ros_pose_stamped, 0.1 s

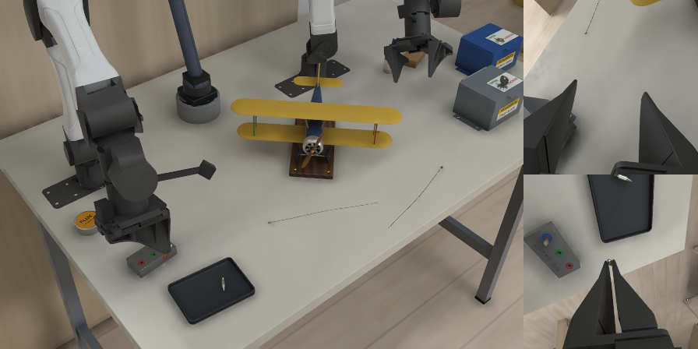R 385 -323 896, 26 -9 -96, 96 -6 27, 5. L 307 360 909, 58 -45 -68, -81 -41 -42, 75. Camera 1027 -638 1665, -58 47 -66, 63 78 0
right_pose: {position: {x: 0.3852, y: -0.3233, z: 0.8955}, orientation: {x: 0.723, y: 0.676, z: 0.067, w: 0.122}}
right_gripper: {position: 0.0052}
left_pose: {position: {x: 0.3074, y: 0.3599, z: 0.9087}, orientation: {x: 0.737, y: -0.543, z: 0.402, w: 0.010}}
left_gripper: {position: 0.0750}

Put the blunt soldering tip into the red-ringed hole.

right_pose: {position: {x: 0.3701, y: -0.3317, z: 0.8990}, orientation: {x: 0.766, y: 0.625, z: 0.134, w: 0.062}}
right_gripper: {position: 0.0033}
